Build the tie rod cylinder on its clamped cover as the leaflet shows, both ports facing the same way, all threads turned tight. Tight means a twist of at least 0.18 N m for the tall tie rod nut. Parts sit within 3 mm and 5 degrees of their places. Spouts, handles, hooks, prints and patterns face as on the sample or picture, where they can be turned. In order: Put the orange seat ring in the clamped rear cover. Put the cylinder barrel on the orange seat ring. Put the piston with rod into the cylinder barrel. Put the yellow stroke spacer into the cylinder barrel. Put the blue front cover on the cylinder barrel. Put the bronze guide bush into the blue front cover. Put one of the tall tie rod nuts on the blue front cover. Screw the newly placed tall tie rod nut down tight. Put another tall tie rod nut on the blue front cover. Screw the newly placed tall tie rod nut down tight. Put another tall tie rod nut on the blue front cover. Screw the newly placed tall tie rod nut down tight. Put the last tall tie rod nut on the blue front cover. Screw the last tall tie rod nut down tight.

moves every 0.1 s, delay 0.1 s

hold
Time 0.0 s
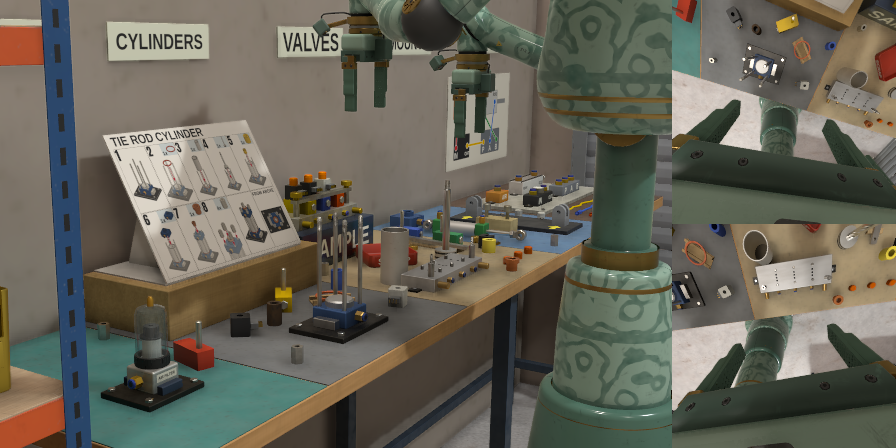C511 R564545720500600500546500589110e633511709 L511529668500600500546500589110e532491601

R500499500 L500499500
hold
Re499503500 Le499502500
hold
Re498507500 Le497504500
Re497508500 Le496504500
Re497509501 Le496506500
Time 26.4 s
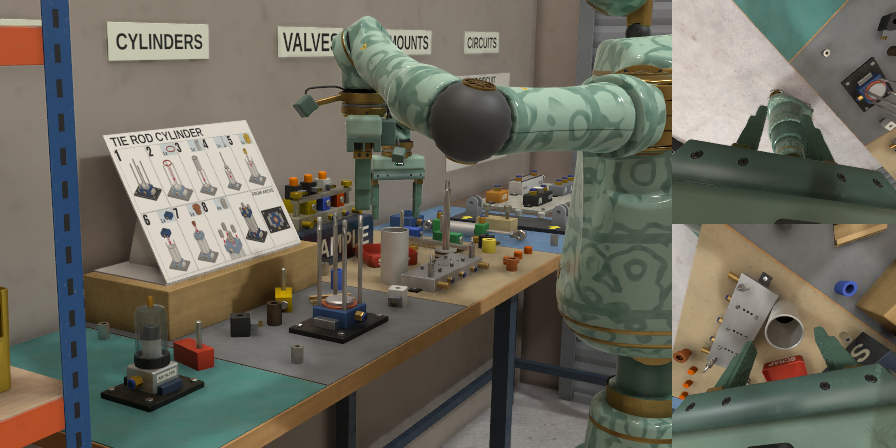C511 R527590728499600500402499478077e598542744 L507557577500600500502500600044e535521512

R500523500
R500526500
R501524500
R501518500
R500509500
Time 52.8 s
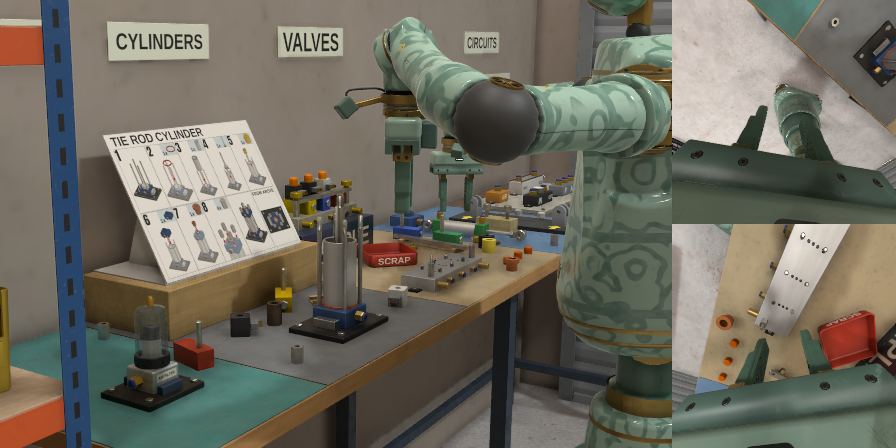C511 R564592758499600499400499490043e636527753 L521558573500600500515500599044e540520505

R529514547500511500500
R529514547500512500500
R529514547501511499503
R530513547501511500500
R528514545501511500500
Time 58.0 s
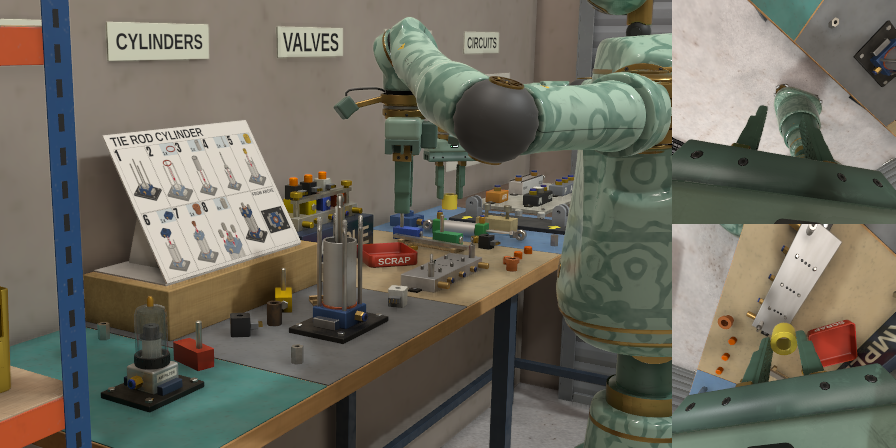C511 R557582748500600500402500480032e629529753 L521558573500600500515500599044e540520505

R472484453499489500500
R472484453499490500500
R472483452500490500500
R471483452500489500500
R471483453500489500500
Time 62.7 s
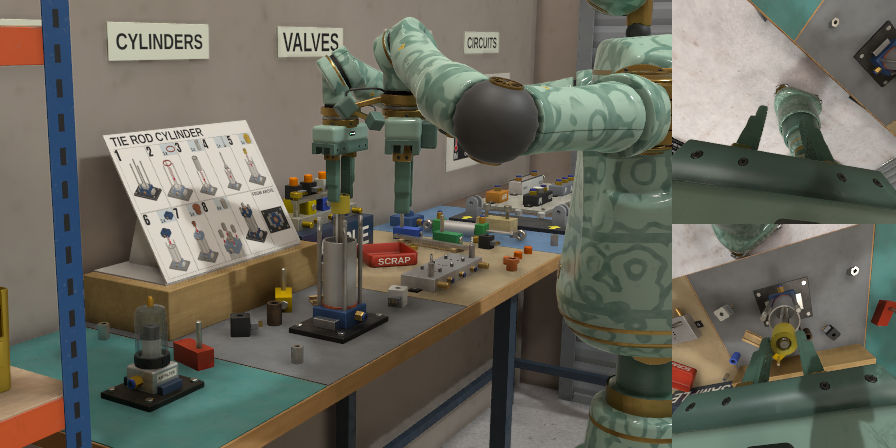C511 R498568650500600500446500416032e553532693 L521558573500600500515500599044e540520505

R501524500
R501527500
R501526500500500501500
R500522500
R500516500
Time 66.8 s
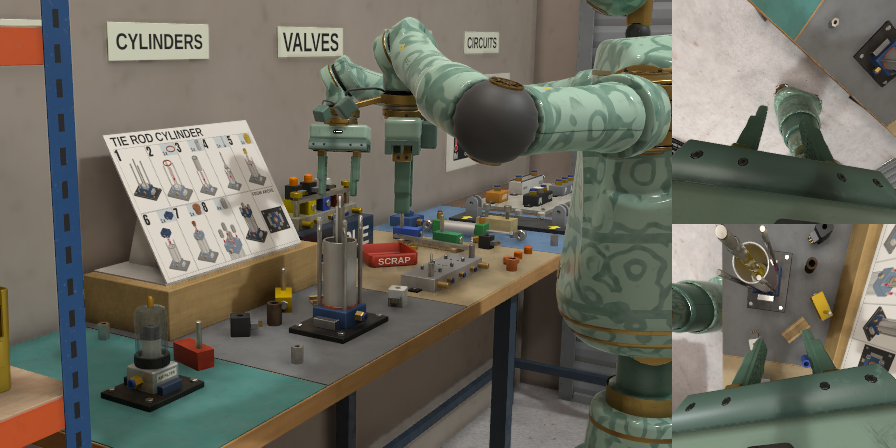C511 R497570682493597478404500528048e566533720 L521558573500600500515500599044e540520505

R496514532494538504500
R494516524495537505500
R492519516496534505500
R493517507497525503500
R495512502498515502503
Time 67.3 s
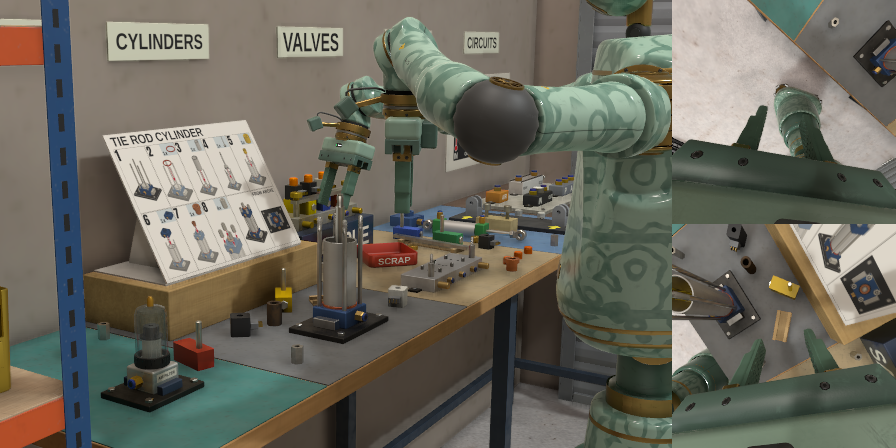C511 R494579696471594480442500582052e577539731 L521558573500600500515500599044e540520505

R498505499499507502500
R500501499500502501500
hold
R500499500
hold
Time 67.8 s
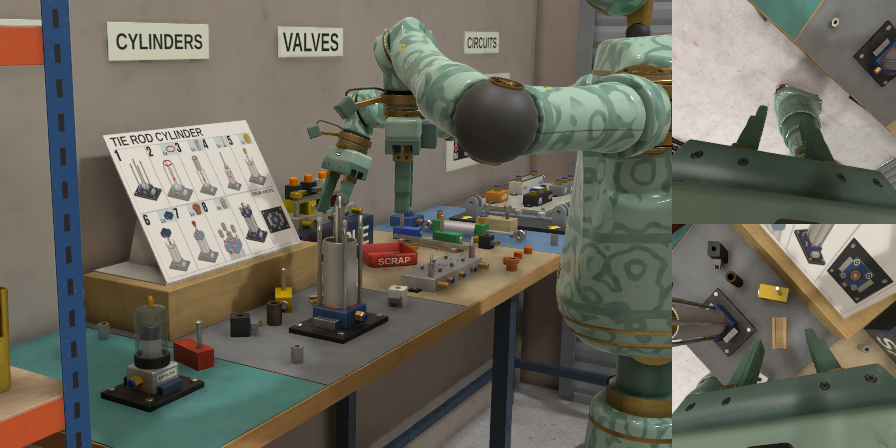C511 R492582696466592482455500589055e578541731 L521558573500600500515500599044e540520505

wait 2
B501498499
B503491496
B505481491
B508470485
B511461481
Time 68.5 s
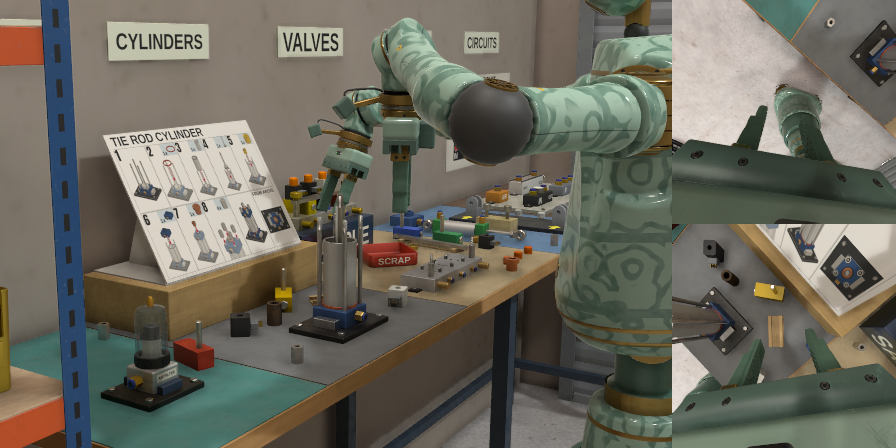C511 R493582701466593483455500590055e579541736 L520558577500600501516499599044e539520510

L501499503 B514453477
B515446474
B516440471
B517435469
B518433468
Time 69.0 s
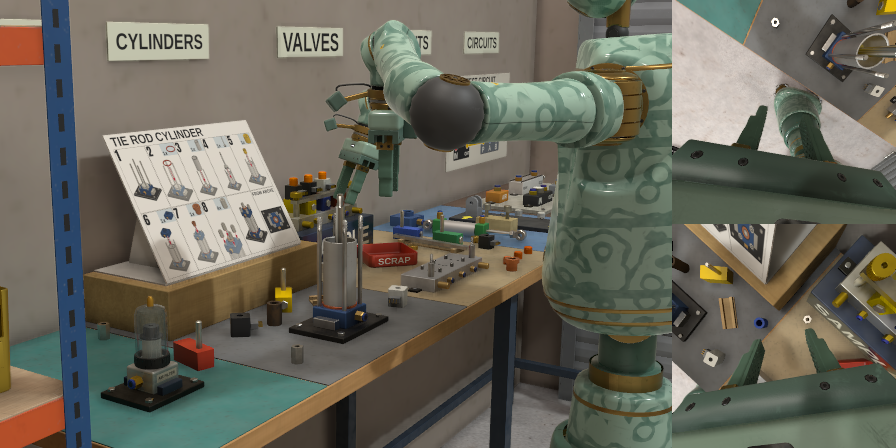C511 R501582739465593486463500593055e590541766 L518558613501600500524499597044e531520544

B518433467
B518434467
B517436469
B516440471
B515446474
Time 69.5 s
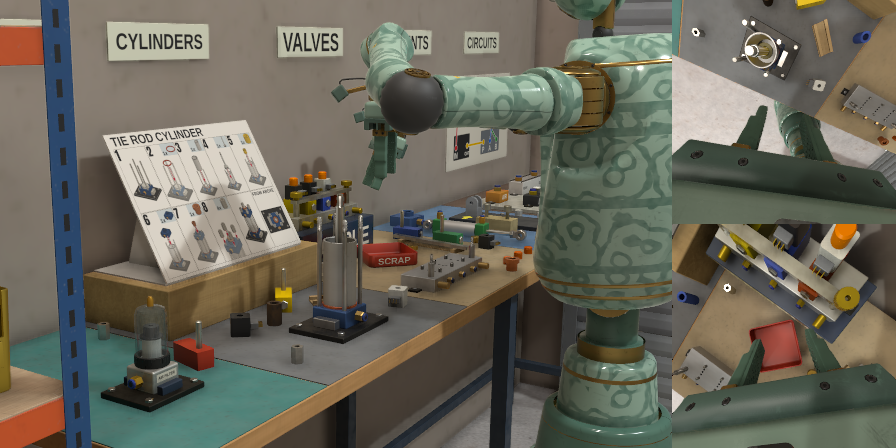C511 R518582790463592490475501597055e609541805 L519558663501600500536500593044e524520592

B513453477
B511461481
B509470485
B506480490
hold
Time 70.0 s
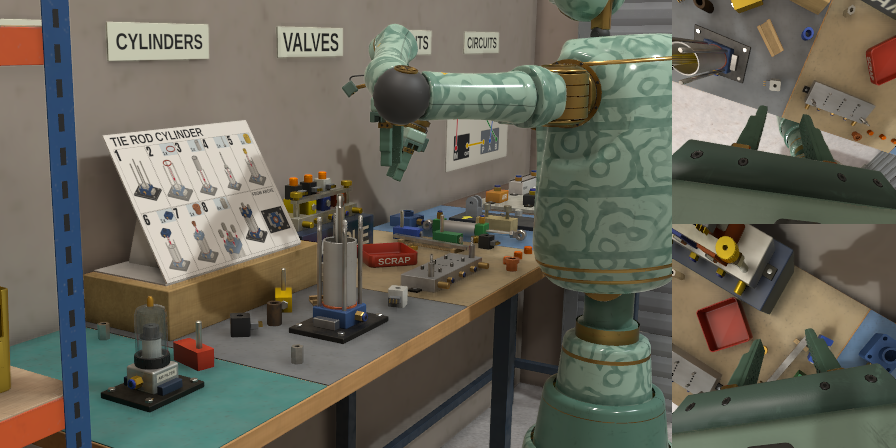C511 R532582822463592493482501598055e624541830 L524558695500600500543500590044e522520624

hold
hold
hold
hold
hold
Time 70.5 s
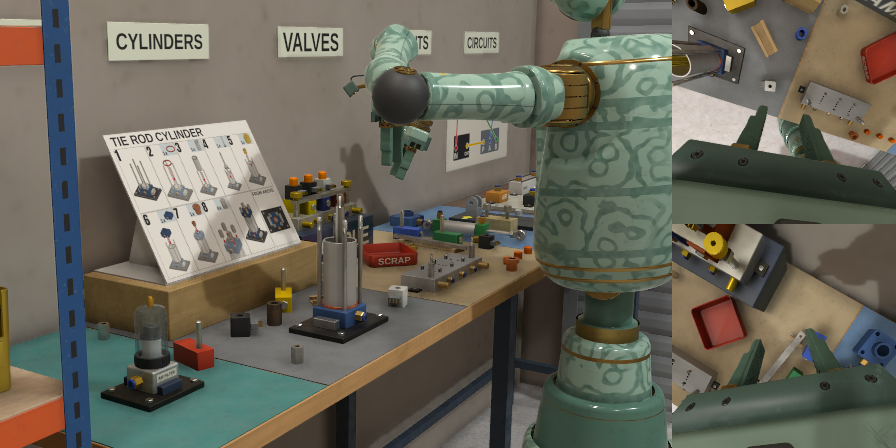C511 R533582824463593493483500599055e626541832 L524558697500600500543500590044e523520627

hold
hold
hold
hold
R502502506500503500500
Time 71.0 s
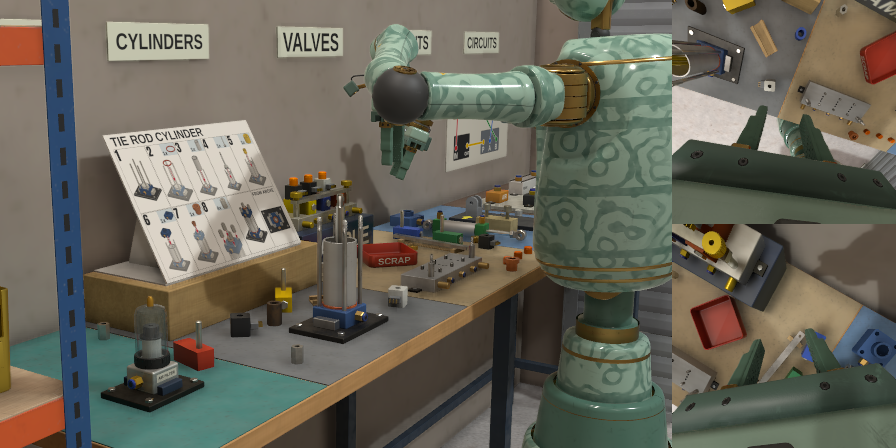C511 R534582824463592493483500599055e626541832 L524558698500600500543500590044e523520627

R504504513500506500500
R509509525500511500500
R512513536500515500500
R514516544500519500500
R515518547500521500500
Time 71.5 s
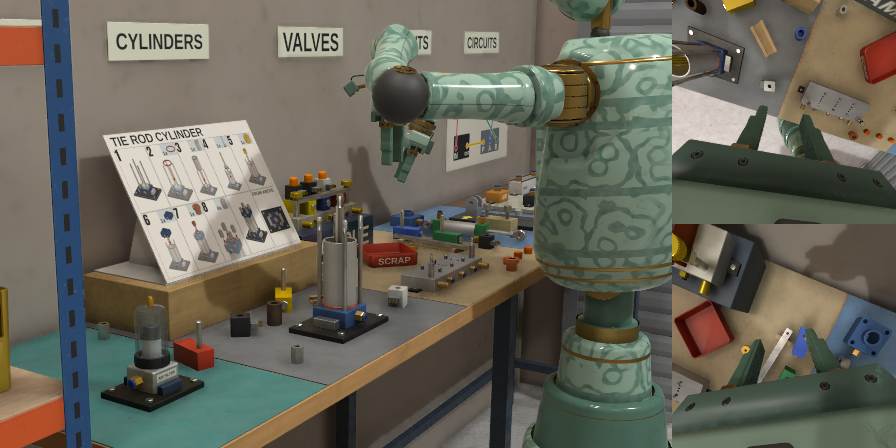C511 R537586834462593499498501600055e630542833 L524558698500600500543500590044e523520627

R516518548501522500500
R516518547501521500500
R517518548501521500500
R516518547500521500500
R512521541500520500500
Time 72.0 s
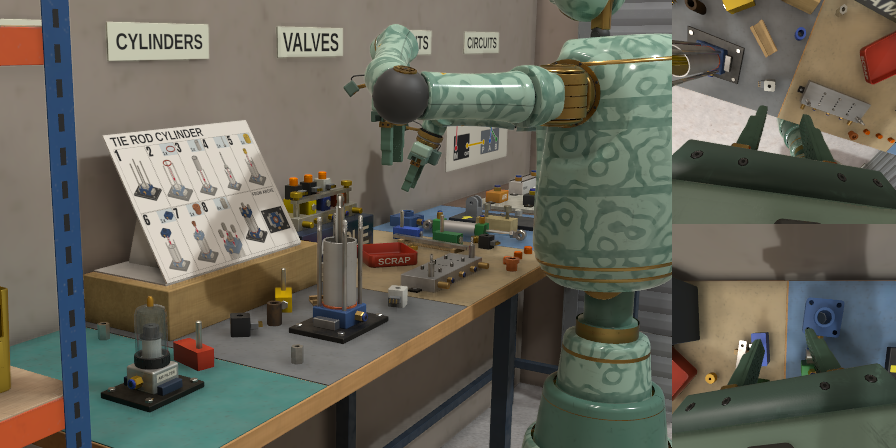C511 R544595859464593513535501594055e634544834 L524558698500600500543500590044e523520627

R506523532501519500500
R501520519501514500500
R498515509501509500500
hold
R499502501
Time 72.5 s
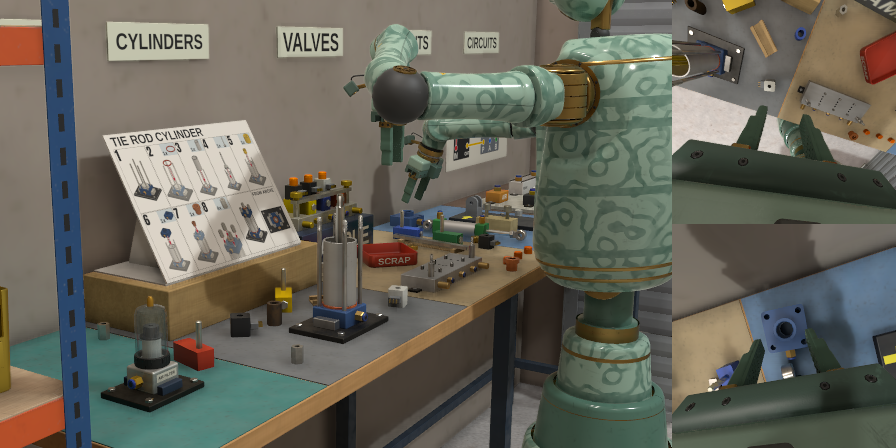C511 R547606874470593522560501580055e629547831 L524558698500600500543500590044e523520627

R499499499500500500500
hold
R500499499
R500500500500500500497
R498503502
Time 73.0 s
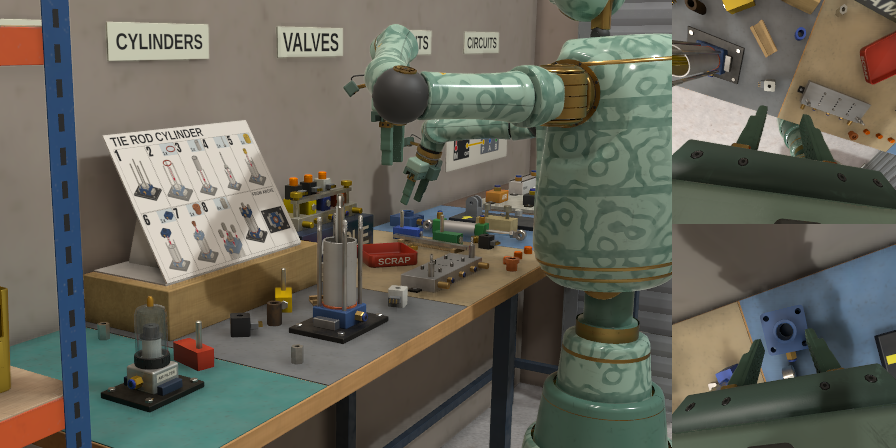C511 R547606874470593523561500579055e629547831 L524558698500600500543500590044e523520627

R496507504
R494512505501499501500
R493516506
R496515504
R498511501
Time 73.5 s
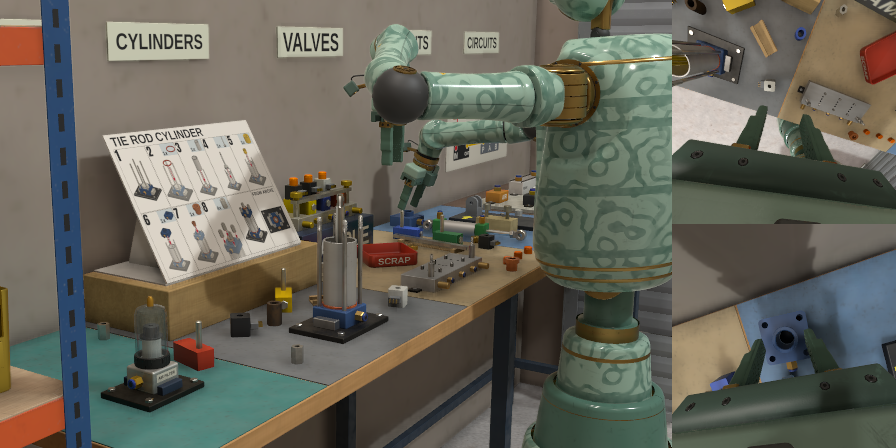C511 R544611876469592523561500580052e623548828 L524558698500600500543500590044e523520627

R500506500
hold
hold
hold
R501500500500500500460
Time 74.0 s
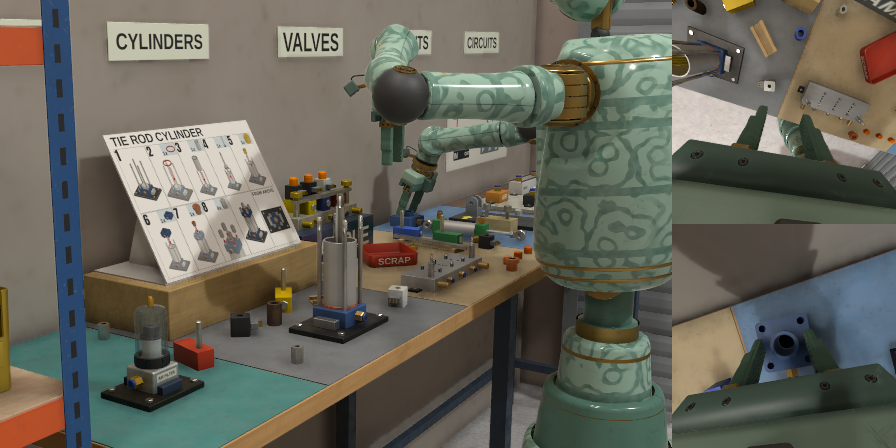C511 R544615877469592523561500580052e621549826 L524558698500600500543500590044e523520627

R501500500500500500460
R501499500500500500464
hold
hold
hold
R500493499
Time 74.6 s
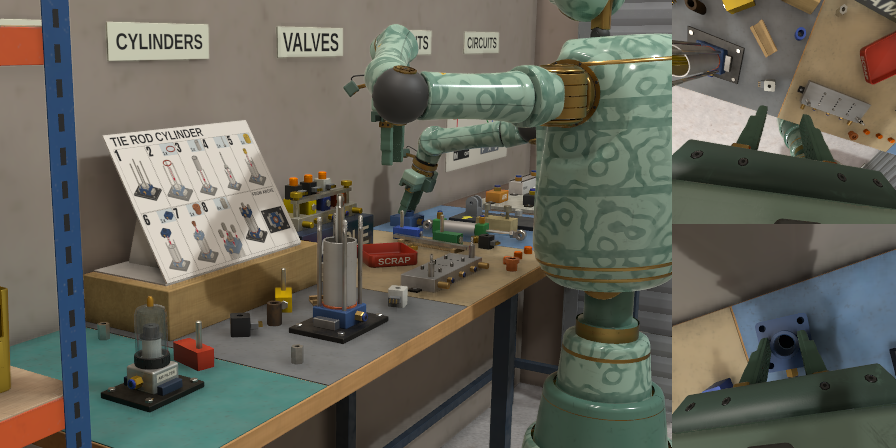C511 R544615877469592523560500580036e621550827 L524558698500600500543500590044e523520627

R499487498500501500500
R493481494500503500500
R487477487500505500500
R479471479500508500500
R475468475500510500500
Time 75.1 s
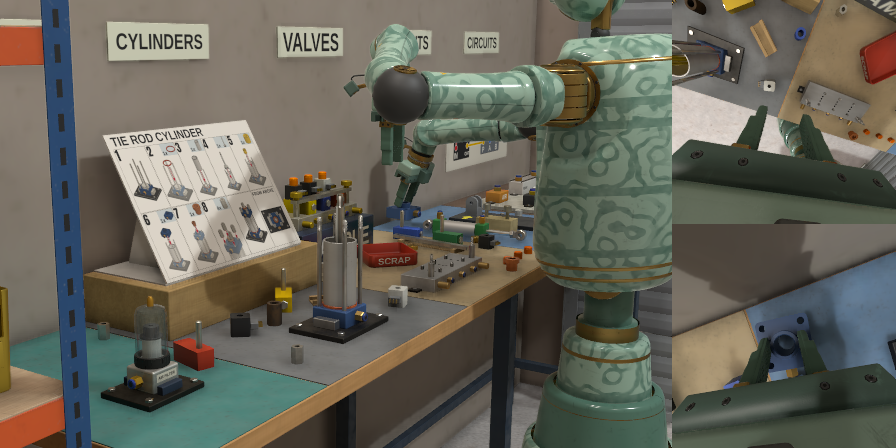C511 R540607873471592525565500576036e621547827 L524558698500600500543500590044e523520627

R473465471500511500500e481483494
R476465468500512500500
R483465464500513500500
R490466461500513500500
R498467458500512500500
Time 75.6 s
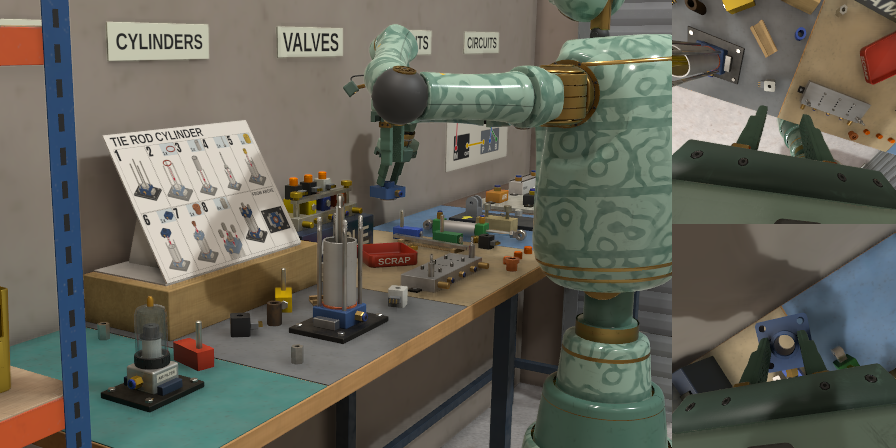C511 R529590856477592530580500560036e613540825 L524558698501600500543500590044e523520627

R503468457500512500500
R508471456500512500500
R510472456500512500500
R512474457499511500500
R512476460499511500500
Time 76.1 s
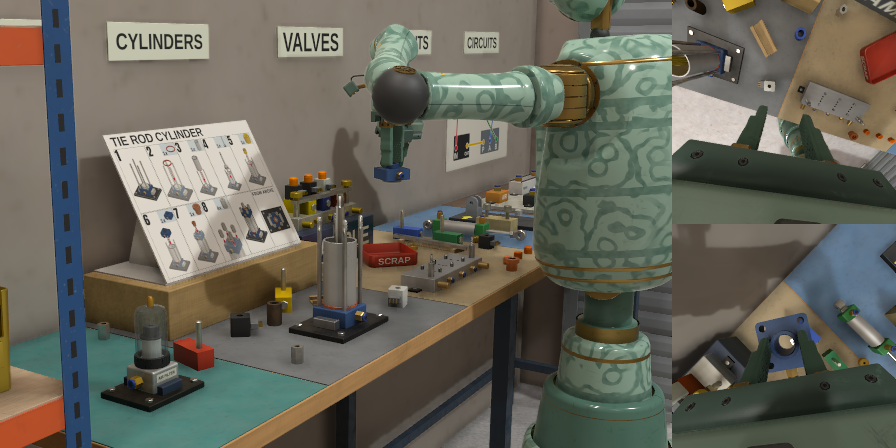C511 R531574834484592535591500541036e612535825 L524558698501600500543500590044e523520627

R510486467500510499500
R508496476500509499500
R505505486499507500500
R503510494499505500500
R501508498
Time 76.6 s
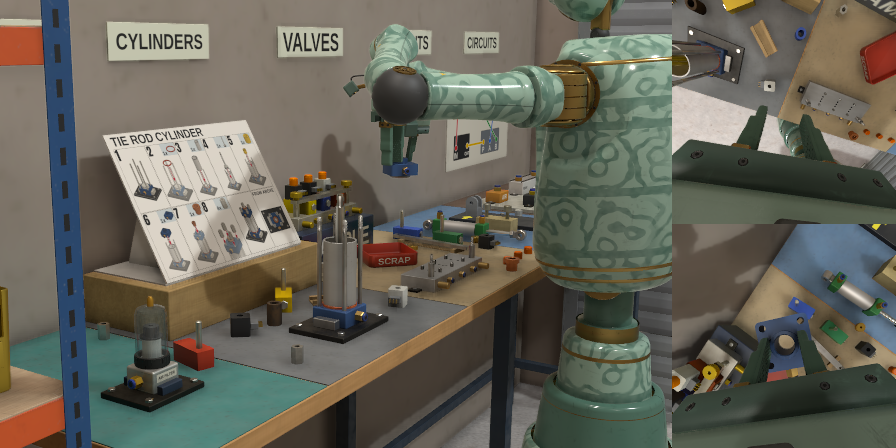C511 R535571821490592537596500527036e609530824 L524558698501600500543500590044e523520627

hold
R501499499
hold
hold
B499503501
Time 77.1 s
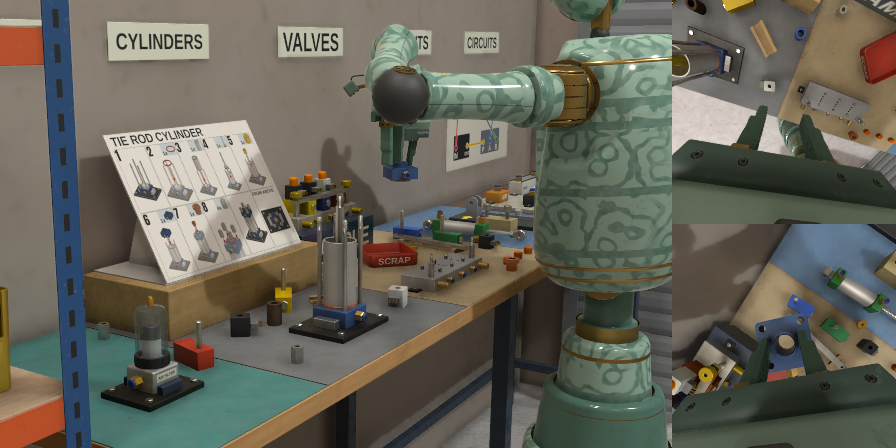C511 R536573821490593536597500526036e609531824 L524558698500600500543500590044e523520627

B498509503
B497515506
B495521508
B493527510
B492533512
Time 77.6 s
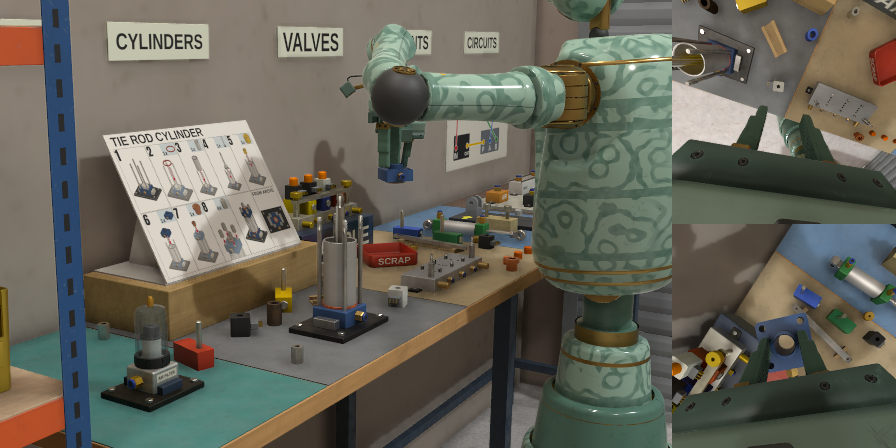C511 R531573812490593536596500527036e605531818 L522558689500600500542500591044e522520620

B491538514
B490542516
B489545517
B488548519
B488550519
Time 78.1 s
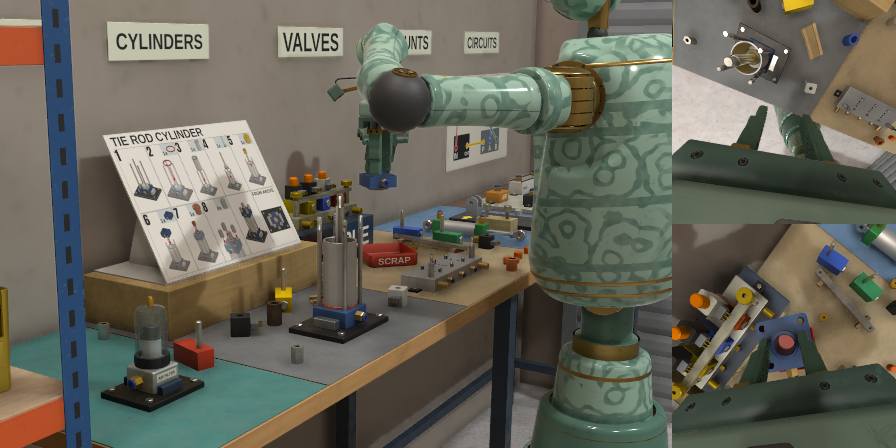C511 R519573785488593536594500533036e593531796 L516558662500600500537500593044e520520594

B488551519
B487552520
B487552520
B487550519
B488548518
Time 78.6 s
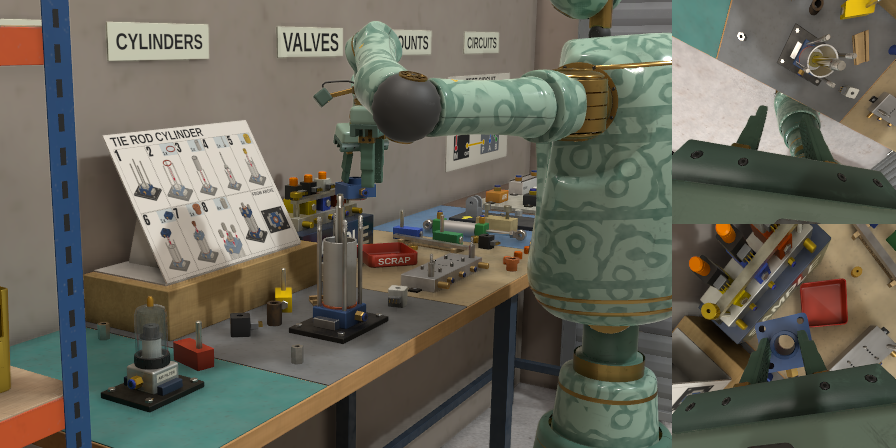C511 R505573750485593535592500539036e579531767 L512558626500600500530500595044e520520560

B489546518
B490543516
B491538514
B492533512
B493528511
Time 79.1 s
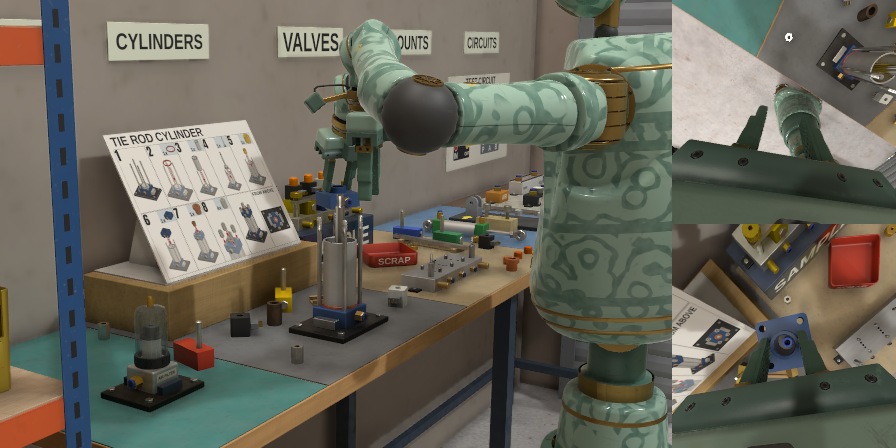C511 R495573720483593534589500545036e568531740 L510558597500600500524499597044e522520530

B494523509
B496517506
B498510504
hold
hold
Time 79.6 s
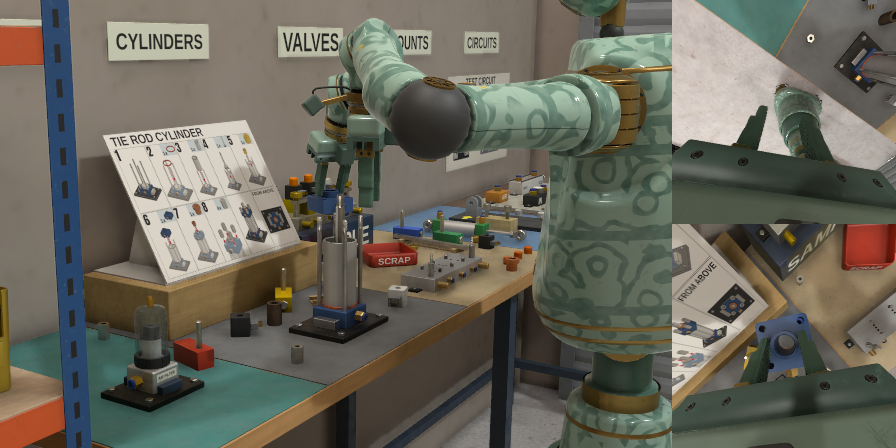C511 R492573707482593533588500547036e563531727 L509558585500600501522499598044e524520516

hold
hold
hold
hold
hold
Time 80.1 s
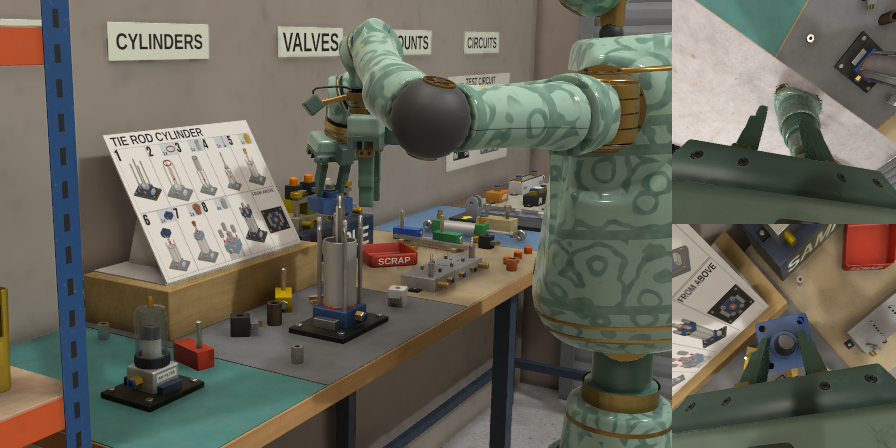C511 R492573707482593533588500547036e563531727 L509558585500600500522500598044e524520516

R501497500
R502492497500499500500
R503485493500497500500
R505473485500494500500
R506464476500491500500
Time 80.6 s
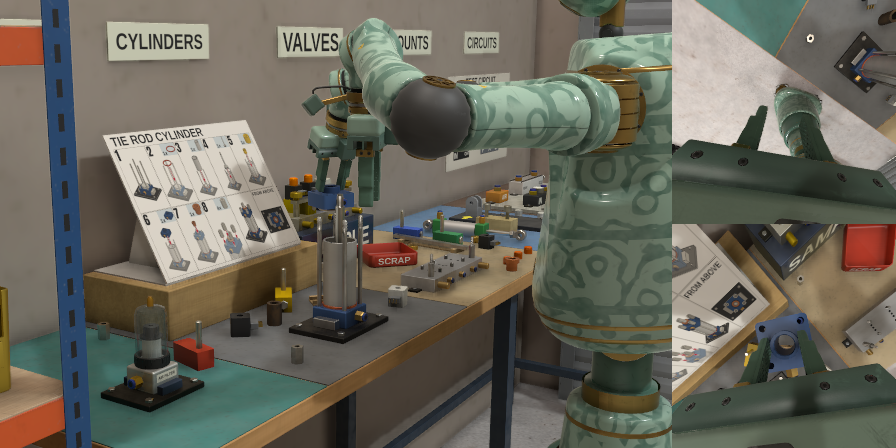C511 R493569706481593533587500550036e563529728 L509558585500600500522500598044e524520516

R505463465500489500500
R504467457500489500500
R503473450500489500500
R502479447500489500500e484487474
R501483446500489501500e485490473
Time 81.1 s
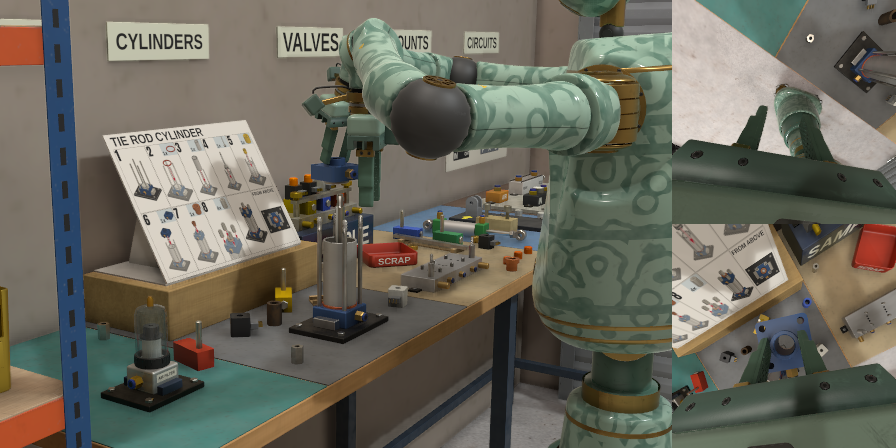C511 R495553685476593529576500565036e559517722 L509558585500600500522500598044e524520516

R501484446500489501500e485489470
R501483447500489500500
R501485449500490500500
R501492457499491500500
R501500468499491501500
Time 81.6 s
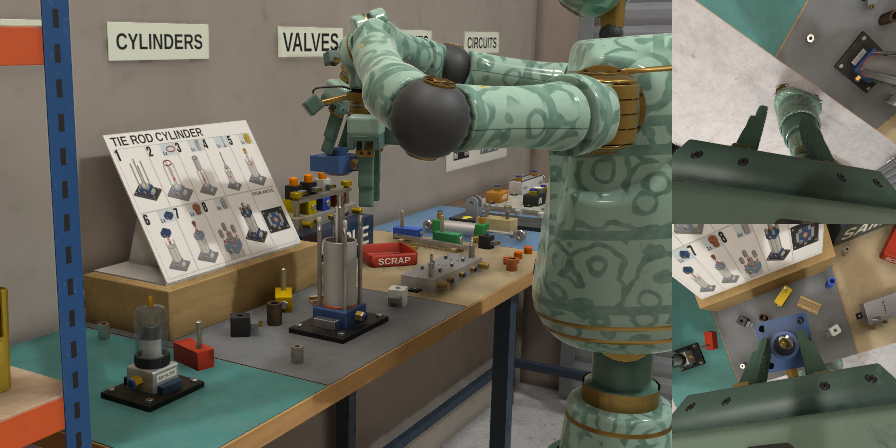C511 R496546658470593524562500579036e551511705 L509558585500600500522500598044e524520516

R501507482500493501500e496513491
R501511493500495500500e498515498
R501509498
hold
hold
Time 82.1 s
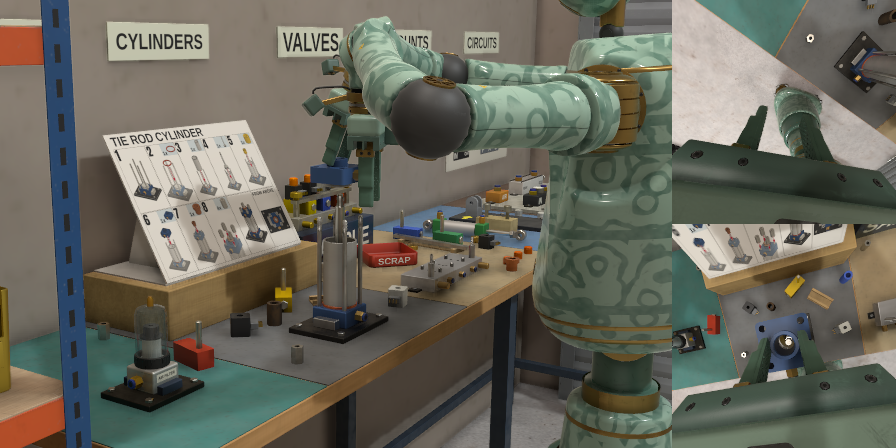C511 R496550651468593520554500584036e549516700 L509558585500600500522500598044e524520516

hold
R503502500
R505508499
R505517499500499501500
R503522499
R502524500
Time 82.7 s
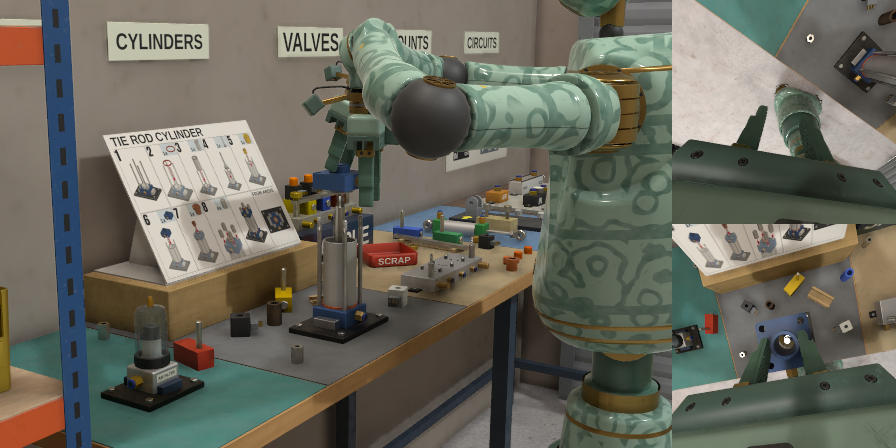C511 R497554650467592520554501584036e549518701 L509558585500600500522500598044e524520516

R501521500
R501516500e500516499
R501510499
R501508499
R501507500
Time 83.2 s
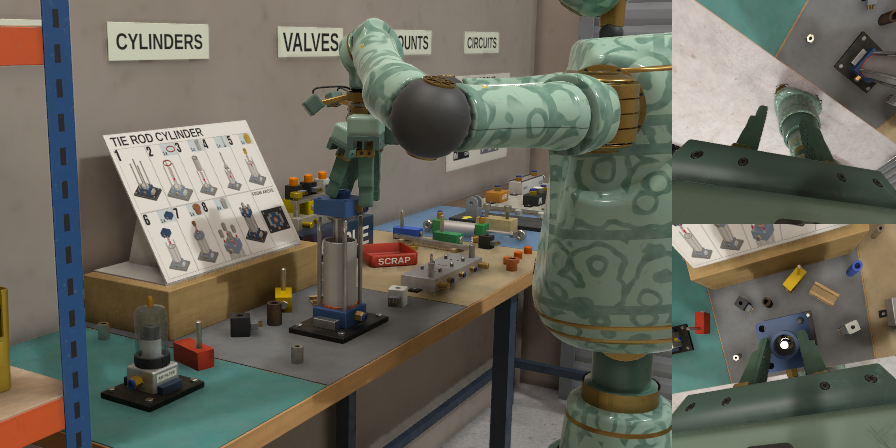C511 R497564650467592520554501584036e549527702 L509558585500600500522500598044e524520516

R501507500
R501506500
hold
hold
hold
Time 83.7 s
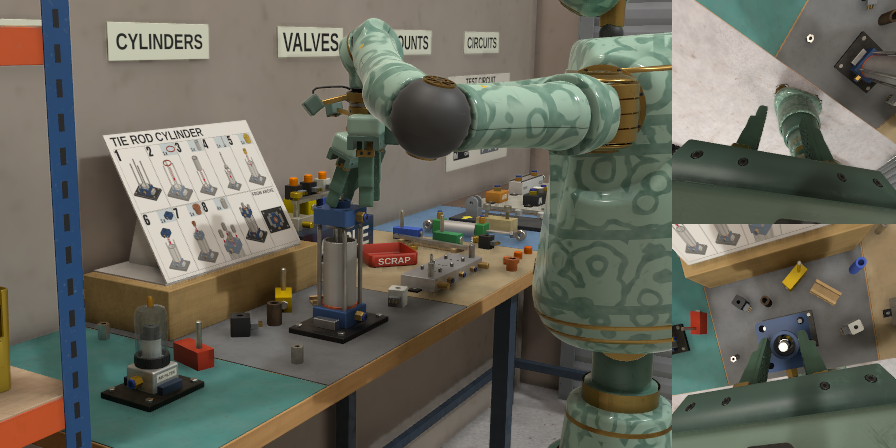C511 R497568650467592520554501584036e550529702 L509558585500600500522500598044e524520516

R501504500
R501509500
R501513500
R500512500
R501512500
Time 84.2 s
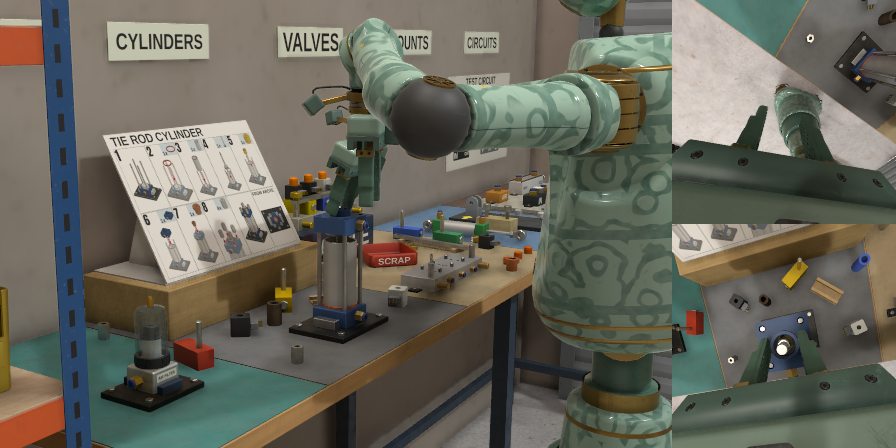C511 R497573650467592520554501584036e550532702 L509558585500600500522500598044e524520516

R501510499
R501509499
R501510500
hold
R501507500499500499500
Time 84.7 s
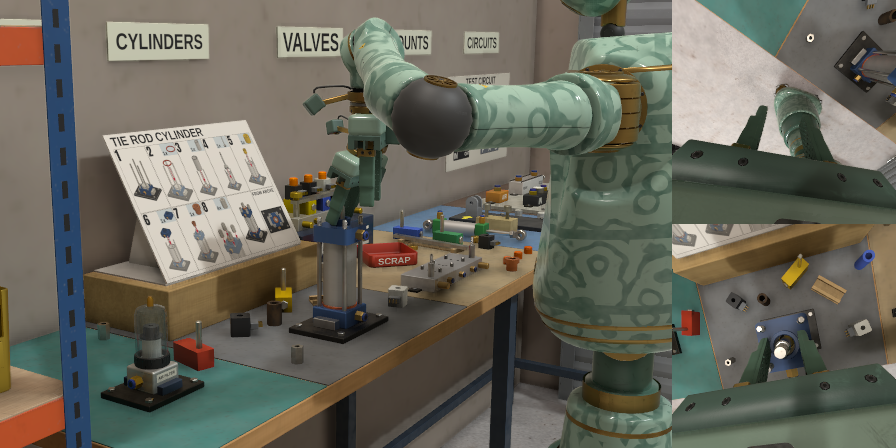C511 R497576650466592520554501584036e550535702 L510558585500600500522500598044e524520516

hold
hold
R501503500
R501500500500500500510
R501499500500500500509
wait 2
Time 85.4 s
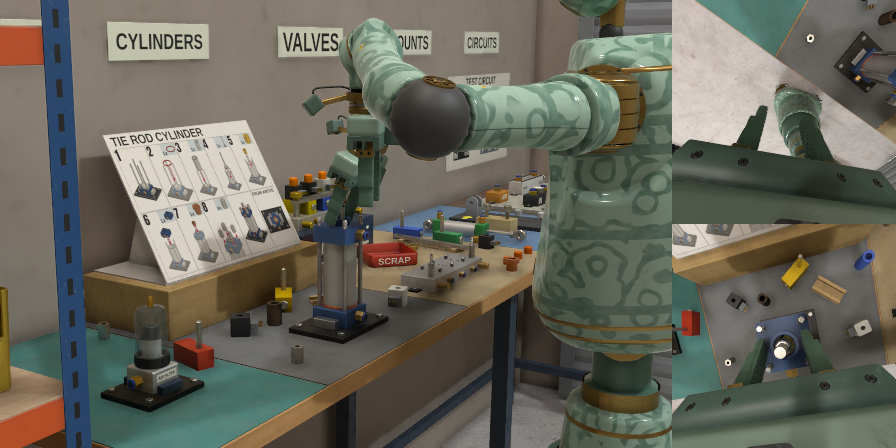C511 R497576650466592520554501584045e550534702 L509558585500600500522500598044e524520516

hold
hold
R500492500
R500482500
R500468500e497480499
R501457500e497471499
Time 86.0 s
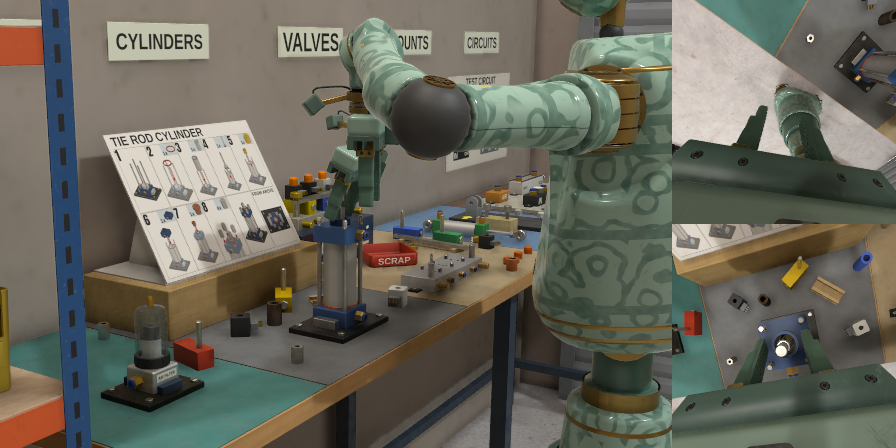C511 R497573650467592520554501584045e550532702 L509558585500600500522500598044e524520516

R504454498500502500500e498465498
R508459498499505499500e499464497
R512474505499507498500
R515490516499509498500
R519505530498510498500
